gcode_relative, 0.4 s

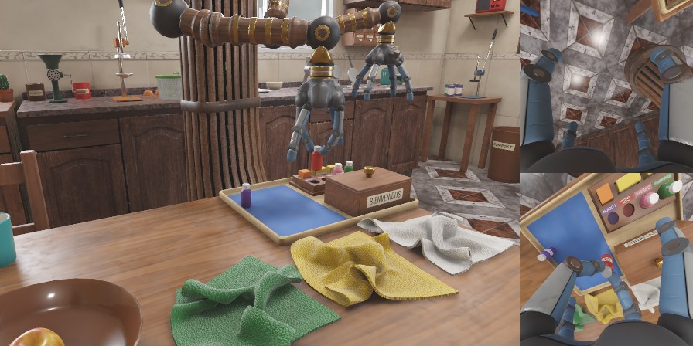R 628 -321 163, 0 0 -100, 100 3 0, 14, tips 0 -17 178, 117 0 177, 0 17 178, -116 0 177. L 539 222 259, 0 0 -100, 0 -100 0, 195, tips 0 110 179, 110 0 179, 0 -110 179, -110 0 179. Base. Camera 1151 -1104 389, -65 70 -30, 73 68 0

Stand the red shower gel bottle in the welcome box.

T1 G91 G1 X-21.8 Y60.7 Z-0.1 A-0.2 B-0.2 C-3.0 S0.4
